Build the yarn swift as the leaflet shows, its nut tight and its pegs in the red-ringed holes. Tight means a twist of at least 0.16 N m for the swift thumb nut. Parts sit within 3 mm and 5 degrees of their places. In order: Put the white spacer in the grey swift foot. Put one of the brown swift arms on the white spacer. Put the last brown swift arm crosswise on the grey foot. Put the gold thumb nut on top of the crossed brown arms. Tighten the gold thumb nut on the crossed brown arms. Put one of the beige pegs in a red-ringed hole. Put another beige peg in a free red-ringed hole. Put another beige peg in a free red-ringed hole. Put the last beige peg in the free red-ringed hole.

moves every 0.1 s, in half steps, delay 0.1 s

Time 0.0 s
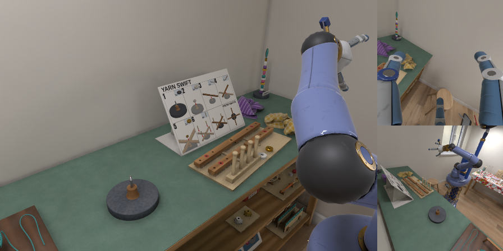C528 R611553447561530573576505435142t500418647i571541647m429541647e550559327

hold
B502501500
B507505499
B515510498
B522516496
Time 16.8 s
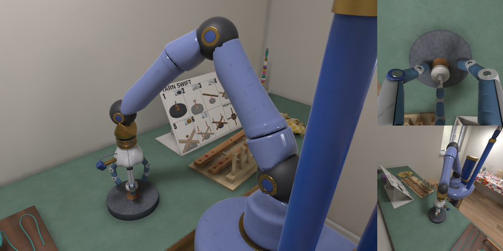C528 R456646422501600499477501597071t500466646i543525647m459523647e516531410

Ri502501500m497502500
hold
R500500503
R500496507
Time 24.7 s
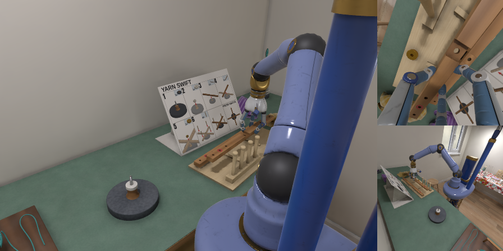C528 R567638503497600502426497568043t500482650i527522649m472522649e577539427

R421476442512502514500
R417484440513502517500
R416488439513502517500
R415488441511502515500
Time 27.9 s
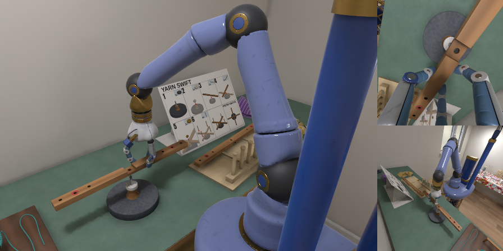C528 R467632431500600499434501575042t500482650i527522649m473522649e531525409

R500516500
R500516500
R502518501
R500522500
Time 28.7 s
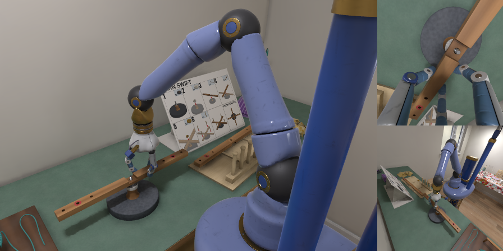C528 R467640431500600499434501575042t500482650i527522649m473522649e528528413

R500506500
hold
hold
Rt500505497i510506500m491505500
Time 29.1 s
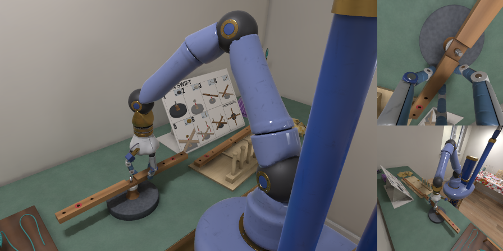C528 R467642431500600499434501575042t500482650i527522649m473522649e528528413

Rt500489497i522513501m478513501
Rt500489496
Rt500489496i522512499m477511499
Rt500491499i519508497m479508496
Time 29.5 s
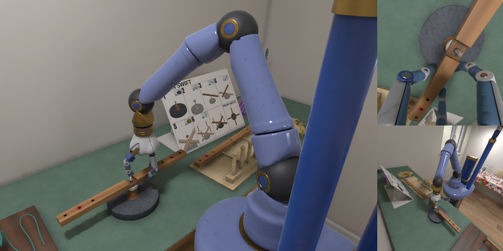C528 R467642431500600499434501575077t500473647i545533650m454533651e528528413

Rt500498501i517505498m482505497
Rt500502502i513503498m486503498
Rt500505500i510502498m491503498
Rt500504500i509503498m492503498
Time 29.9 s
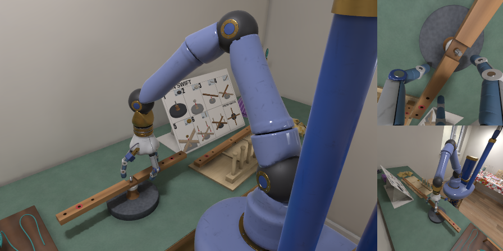C528 R467642431500600499434501575106t500470647i565539648m433540648e528528413

Ri507503498
Rt500501500
hold
hold
R504500498
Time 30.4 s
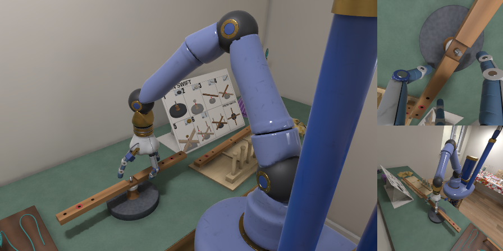C528 R467642431500600499434501575114t500473647i573542646m427542646e528528413

R506496495
R505474494
R506452502e525482483
R526448526505500504500e540476479
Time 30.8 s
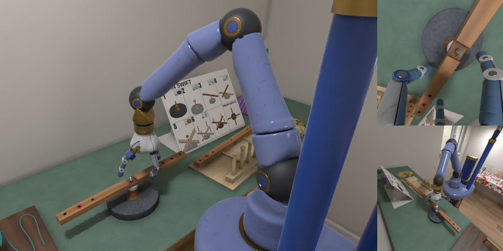C528 R468637430500600499434500575114t500473647i573542646m427542646e531526410

R550458551509500509500
R571478566515498513500
R582494574521498515500
R585502574524498515500
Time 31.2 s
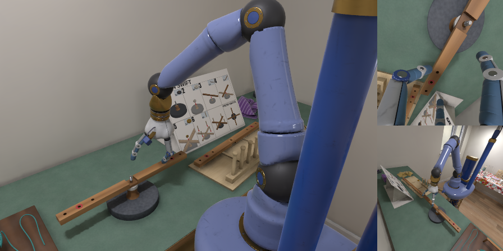C528 R481631444490599509434486574114t500473647i573542646m427542646e542519403

R586502572526498512500
R586504572523498506500
R586504572519498501500
R586504575514498495500
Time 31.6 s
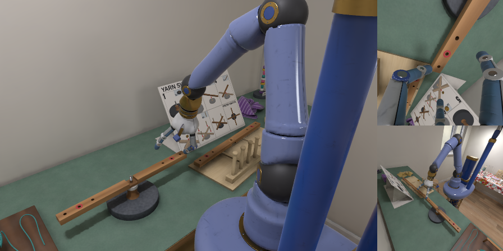C528 R500632460484596525434471569114t500473647i573542646m427542646e549517399

R585502574510498490500
R584502575507498490500e530512527
R585502574505498489500e534514532
R586502575505500489500
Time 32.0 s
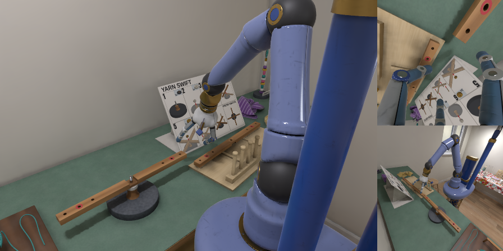C528 R518633475489595529431472566114t500473647i573542646m427542646e556520405

R584502575503500490500
R584502575493498490500
R585502577484498488500
R584506578477498491500
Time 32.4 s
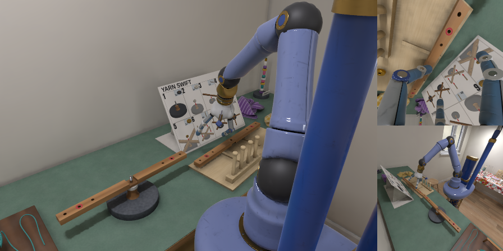C528 R536633491496597524428481567114t500473647i573542646m427542646e564526415

R582510577471498492500
R579522572472498494500
R567534564475498497500
R546542543484498498500e518570557
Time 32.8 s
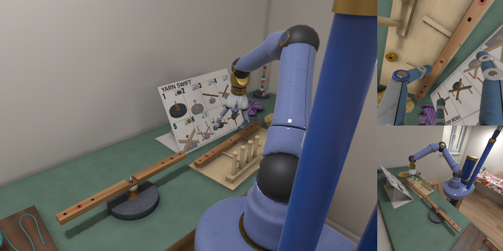C528 R553638506499600503426497567114t500473647i573542646m427542646e572542432

R525544523492500497500e511548535
R511528508
hold
hold
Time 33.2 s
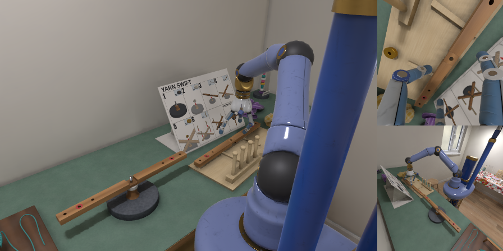C528 R556644509500600499426500567114t500473647i573542646m427542646e573549437

R498498499500500500500
hold
hold
R500520500502500501500
R500542500
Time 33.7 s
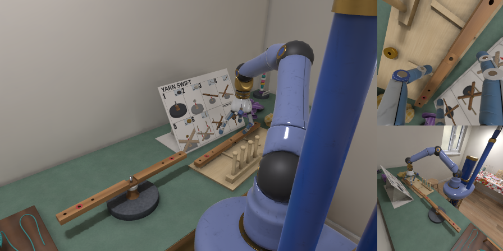C528 R556644509500600500426500567114t500473647i573542646m427542646e573549437

R502550501
R500544500
R500536500
R500528500
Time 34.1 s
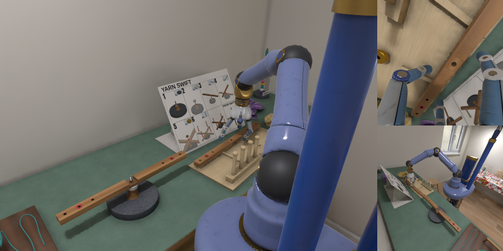C528 R556654509499600500426500567114t500473647i573542646m427542646e574553440

R500514500
hold
hold
hold
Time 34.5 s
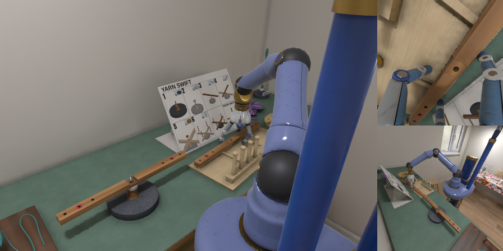C528 R556657509499600500426500567114t500473647i573542646m427542646e574554440

Rt500510500i496497500m504498500
Rt500521496i492495502m508496502
Rt500522495i491495502m508495502
Rt500523492i490494502m509494502
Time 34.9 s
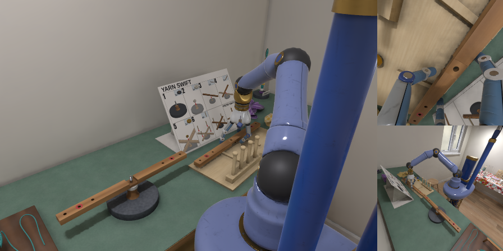C528 R556657509499600500426500567092t500491644i566538647m433539647e574554440

Rt500515494i491495501m508495501
Rt500518490i491493501m508494501
Rt500524483i490489501m509491501
Rt500525480i489485502
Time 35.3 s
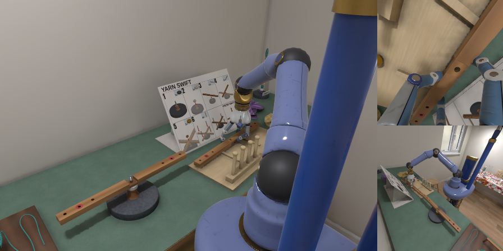C528 R556657509499600500426500567082t500500642i560540647m438541646e574554440

Rt500523481i489482502m507488502
Rt500521483i489480502m507486503
Rm507484503
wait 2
R500494500
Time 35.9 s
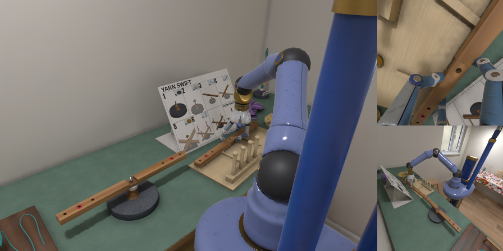C528 R556657509500600500426500567084t500502641i560540646m438543646e574554440

R500488500
R500474500
R500462500
R500448500
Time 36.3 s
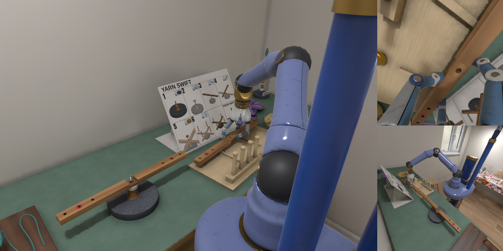C528 R556652509500600500426500567084t500502641i560540646m438543646e573552439

R500442500
R500460500
R498484499499500502500
hold
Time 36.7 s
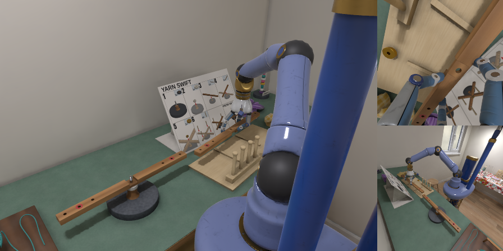C528 R556644509499600500426499567084t500502641i560540646m438543646e573548437

hold
R501500498
hold
R498486499502502501500
R495462496502506504500
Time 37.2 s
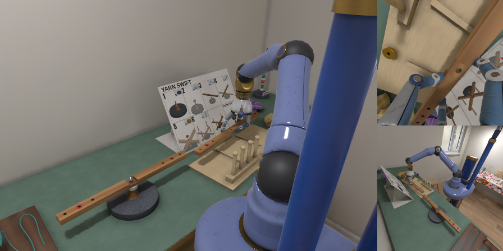C528 R556643509499600500426499568084t500502641i560540646m438543646e573548436

R485442487505512506500
R468430472510518510500
R452436458515522513500e501434434
R440452449517524517500
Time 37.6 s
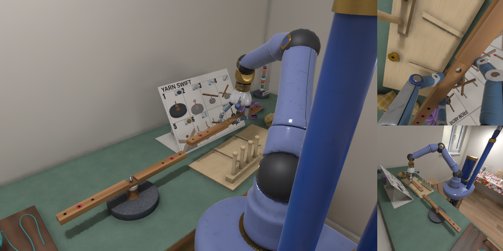C528 R549631504493599508435489576083t500502641i560540646m438543646e573536426

R434468445519526518500
R431480442518526516500
R432490441516528512500
R429496441513532509500
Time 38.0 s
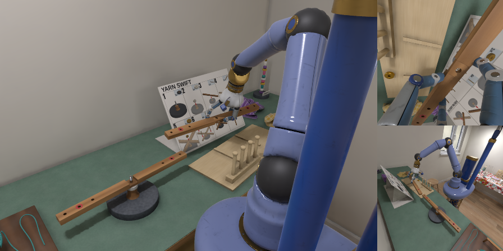C528 R535626493486596524453472584083t500502641i560540646m438543646e566524411

R426496442508534506500
R426496442503536502500
R428498443499536502500
R427498444496536502500
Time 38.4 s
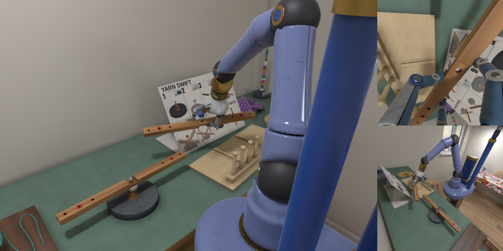C528 R520626480492595531478468592083t500502641i559540646m438543646e553518402

R430498447494536501500
R430498447493536500500
R432496448490536500500
R434496447489536502500
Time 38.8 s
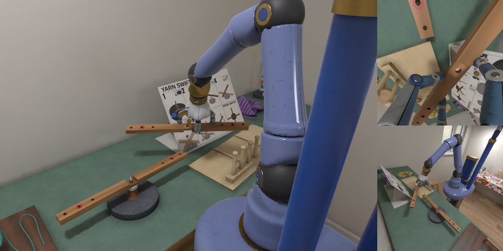C528 R505625469501596528503472596083t500502641i559540646m439543646e545517399

R437498447487536501500
R437498447486534502500e477508515
R437500447485534504500
R439498444486534505500
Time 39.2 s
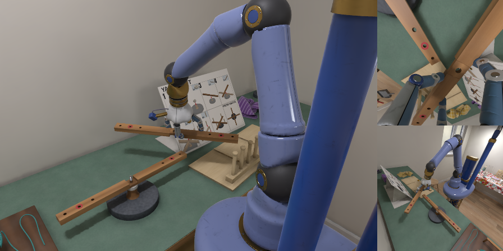C528 R492625457506598517529482594083t500502641i559540646m439543646e539519401

R439498441485532507500
R440496439484532508500
R443498436483532510500
R443498432483530510500
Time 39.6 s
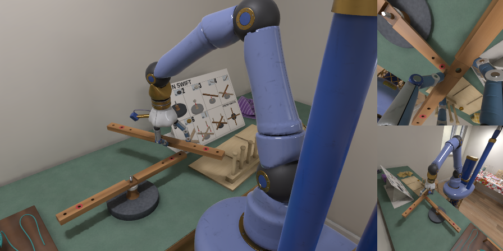C528 R479625444504600505551494586082t500502641i559540646m439543646e534520401

R444498425486530509500
R445498418490528507500
R447496417495526504500
R448496418499522502500
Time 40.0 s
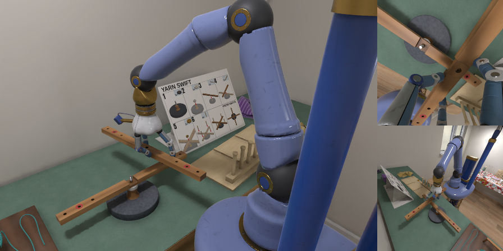C528 R467625427500600498568502573082t500502641i559540646m439543646e530520398

R456502428502516501500e481502489
R467510447500510500500e482506497
R481510469500506500500e486506499
R492504487
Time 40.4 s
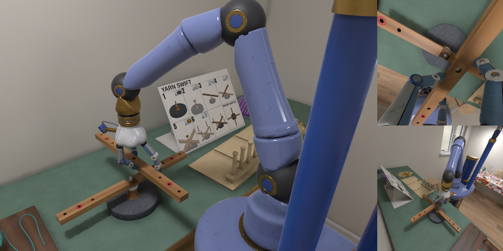C528 R460626415500600498575501566082t500502641i559540646m439543646e526521397

hold
hold
R500500500
R497508498
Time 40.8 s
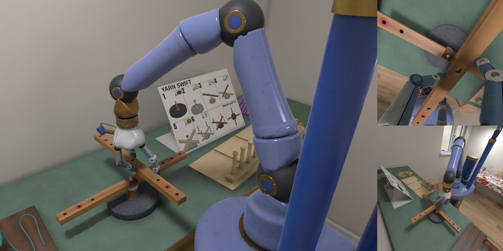C528 R460626415500600498575501566082t500502641i559540646m439543646e526521397

R495522494
R491530491503498500500
R491528489
R494524491
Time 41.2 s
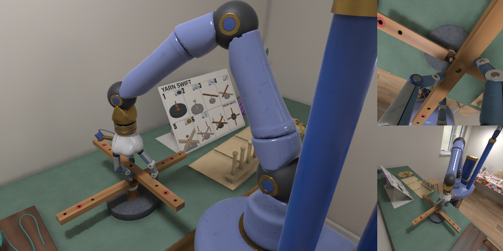C528 R458632413500600499574500567082t500502641i559540646m439543646e523523398

R498522496
R500520500503500500500
R503520500507500500500
R501518498509500501500
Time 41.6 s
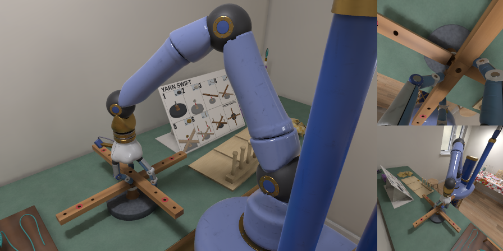C528 R458637412501600501574499567082t500502641i559540646m439543646e520524399

R501514498509500501500
R501510498
R500506500
R499502502
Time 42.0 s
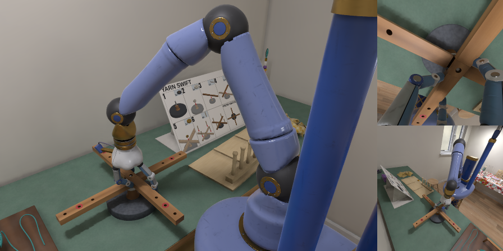C528 R458640412500600505574497567082t500502641i559540646m439543646e519524398

R496500502
R494500501
R496500499
R500502500
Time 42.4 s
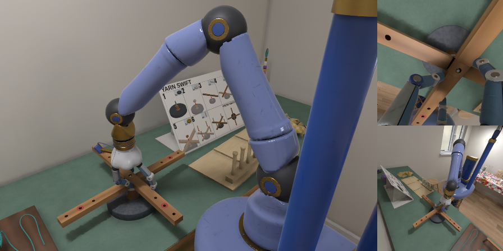C528 R457640412500600505574497567082t500502641i559540646m439543646e518525398

R506506499
R507508500
R504508501
R500506500
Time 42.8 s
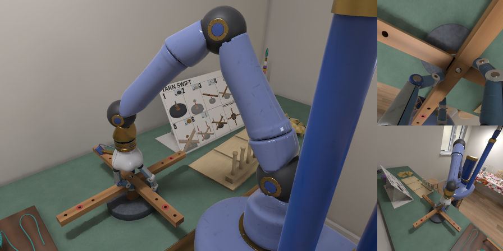C528 R458641412500600505574497567082t500502641i559540646m439543646e518525398

hold
R497504500
R493504500
R492504501
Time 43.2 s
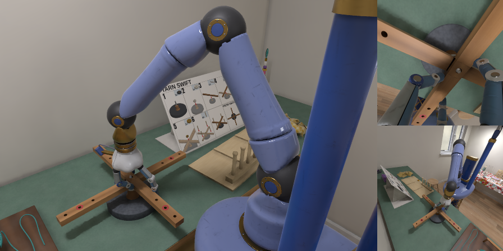C528 R458642412500600506574496567082t500502641i558540646m439543646e517525398

hold
hold
R497504500
R499504502496498499500
R502504501493498500500
